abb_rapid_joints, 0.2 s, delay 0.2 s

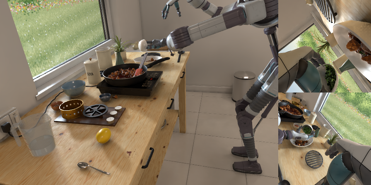R joints 73 57 -21 106 80 -92 -2, 682 -366 1214, 0 -1 -100, 82 58 -1, 119, tips 21 -14 152, 30 130 154, 6 130 155. L joints 95 20 -102 97 -19 -88 13, 840 1 1041, 72 69 4, -69 72 0, 89, tips 22 -4 154, 30 -112 155, 6 -114 155. Torso joints 498. Base. Camera 302 1655 1461, 32 -84 -43, -95 -31 -10
T_ROB_R: MoveAbsJ [73.1,57.5,-21.3,106.2,79.5,-91.8,-2.0], vmax, fine, tool0;
T_ROB_R: g_MoveTo 119.0;
T_ROB_R: Set_thumb [21.3,-13.7,151.9];
T_ROB_R: Set_index [29.9,129.6,153.6];
T_ROB_R: Set_middle [5.8,130.3,154.5];
T_ROB_L: MoveAbsJ [95.1,20.2,-101.5,97.0,-19.3,-87.8,13.1], vmax, fine, tool0;
T_ROB_L: g_MoveTo 89.0;
T_ROB_L: Set_thumb [22.1,-3.5,154.0];
T_ROB_L: Set_index [30.2,-112.0,155.2];
T_ROB_L: Set_middle [5.9,-113.8,154.7];
Set_torso [497.6];
Set_base [0.0,0.0,0.0];

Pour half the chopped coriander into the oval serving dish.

T_ROB_R: Set_thumb [21.2,-13.5,151.9];
T_ROB_R: Set_index [30.0,129.5,153.6];
T_ROB_R: Set_middle [5.7,130.2,154.5];
T_ROB_L: MoveAbsJ [95.1,20.2,-101.5,97.0,-19.4,-87.8,13.1], vmax, fine, tool0;
T_ROB_L: g_MoveTo 74.0;
T_ROB_L: Set_thumb [22.2,-19.2,154.8];
T_ROB_L: Set_index [29.0,-101.0,155.2];
T_ROB_L: Set_middle [5.8,-106.9,153.9];
Set_base [-0.1,0.0,0.0];
